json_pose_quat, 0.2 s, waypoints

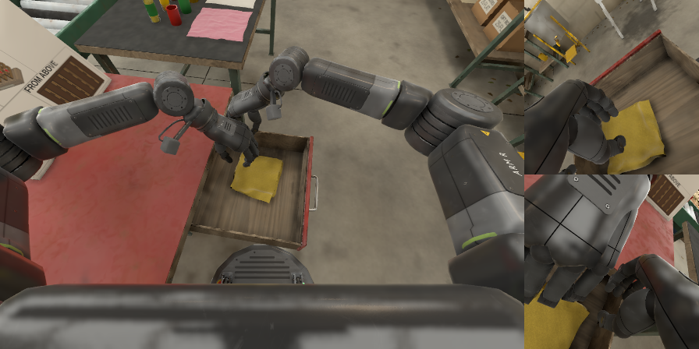R 491 51 845, -1 1 -100, 15 99 1, 29, tips 15 25 124, 21 69 125, 4 69 125, -12 71 121, -27 72 109. L 387 67 845, 1 0 -100, 15 99 0, 29, tips 15 -26 124, 21 -70 125, 4 -70 125, -13 -71 121, -28 -72 109. Base. Head 0 57. Camera 106 1 1308, 46 0 -89, 0 -100 0
{"right": {"position": [0.491, 0.051, 0.845], "rotation": [0.003, -0.078, -0.997, -0.003], "gripper": 0.029, "thumb": [0.015, 0.025, 0.124], "index": [0.021, 0.069, 0.125], "middle": [0.004, 0.069, 0.125], "ring": [-0.012, 0.071, 0.121], "little": [-0.027, 0.072, 0.109]}, "left": {"position": [0.387, 0.067, 0.845], "rotation": [0.003, 0.077, 0.997, 0.000], "gripper": 0.029, "thumb": [0.015, -0.026, 0.124], "index": [0.021, -0.070, 0.125], "middle": [0.004, -0.070, 0.125], "ring": [-0.013, -0.071, 0.121], "little": [-0.028, -0.072, 0.109]}, "base": [0.000, 0.000, 0.000], "head": [0.001, 1.002]}

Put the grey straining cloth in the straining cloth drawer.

{"right": {"position": [0.469, 0.055, 0.870], "rotation": [-0.001, -0.039, -0.999, 0.000], "gripper": 0.025, "thumb": [0.015, 0.026, 0.124], "index": [0.021, 0.068, 0.125], "middle": [0.004, 0.070, 0.126], "ring": [-0.012, 0.070, 0.121]}, "left": {"position": [0.365, 0.067, 0.871], "rotation": [-0.002, 0.041, 0.999, 0.000], "gripper": 0.025, "index": [0.021, -0.069, 0.125], "ring": [-0.013, -0.070, 0.121]}, "head": [0.004, 1.001]}
